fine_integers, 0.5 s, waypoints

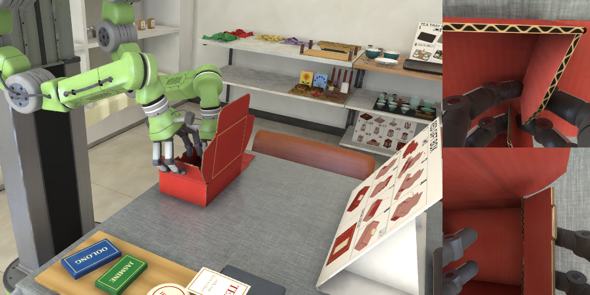R 498 -75 111, 35 25 -90, 5 -97 -25, 64, tips 19 -43 144, 18 37 139, -18 29 131, -18 -47 145. L 489 117 21, 19 1 -98, -3 100 0, 0, tips 20 13 146, 18 0 140, -18 -8 144, -18 7 143. Base. Camera 948 -790 551, -40 81 -42, 88 47 6
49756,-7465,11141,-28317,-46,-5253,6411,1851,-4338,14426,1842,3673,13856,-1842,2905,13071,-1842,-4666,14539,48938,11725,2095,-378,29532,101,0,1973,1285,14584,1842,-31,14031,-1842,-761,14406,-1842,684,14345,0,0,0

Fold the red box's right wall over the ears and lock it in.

49793,-4910,12196,-28339,-32,-5222,2705,1849,-2142,13659,1842,1409,12724,-1842,1016,12247,-1842,-1593,13841,48626,11951,697,-426,29711,28,0,2042,-674,13626,1842,1852,12942,-1842,860,13657,-1842,-1001,13562,1,-5,-1
